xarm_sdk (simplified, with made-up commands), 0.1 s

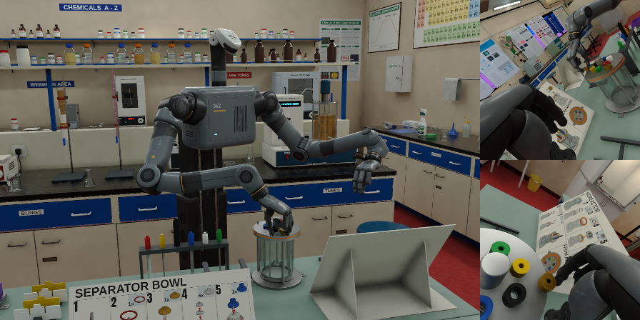R 510 -87 216, 0 0 -100, 79 62 0, 19, tips 16 22 123, 26 72 125, 6 43 75, -13 40 66. L 509 342 282, 12 -33 -94, -31 88 -35, 33, tips 17 -22 123, 26 -71 124, 6 -71 124, -13 -40 67. Base. Camera 1494 -996 730, -78 59 -20, 61 79 -2
right.set_servo_cartesian([510.0, -87.0, 215.8, 179.9, 0.0, 128.2])
right.set_gripper_position(173)
right.move_thumb(16.4, 21.8, 123.3)
right.move_index(25.8, 72.3, 125.1)
right.move_middle(5.6, 43.3, 74.9)
right.move_ring(-13.1, 40.4, 66.3)
left.set_servo_cartesian([509.0, 341.5, 281.5, -159.6, 0.0, -160.5])
left.set_gripper_position(288)
left.move_thumb(17.1, -22.2, 123.1)
left.move_index(25.7, -71.2, 124.5)
left.move_middle(5.6, -71.3, 124.4)
left.move_ring(-13.1, -40.4, 66.8)
base.move(0.0, 0.0, 0.0)

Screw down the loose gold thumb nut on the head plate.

right.set_servo_cartesian([524.3, -57.6, 216.6, 179.9, 0.0, 128.2])
right.set_gripper_position(156)
right.move_thumb(16.5, 22.3, 123.3)
right.move_index(25.2, 67.6, 124.6)
right.move_middle(5.6, 43.4, 75.1)
right.move_ring(-13.1, 40.4, 66.7)
left.set_servo_cartesian([509.5, 341.2, 281.4, -159.6, 0.0, -160.5])
left.set_gripper_position(290)
left.move_thumb(17.1, -22.0, 123.1)
left.move_index(25.3, -70.5, 124.4)
left.move_middle(5.6, -71.1, 124.4)
left.move_ring(-13.3, -40.4, 66.3)
